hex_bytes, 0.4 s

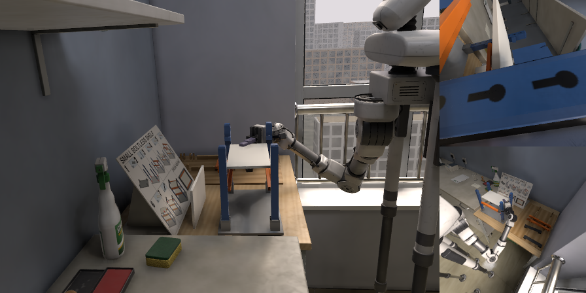R 65 373 1234, -65 0 -76, 0 -100 0, 8. Base. Camera 579, -1 28 96, 100 5 0

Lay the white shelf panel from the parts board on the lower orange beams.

7F65FB8037EF8007F4FFF800800800
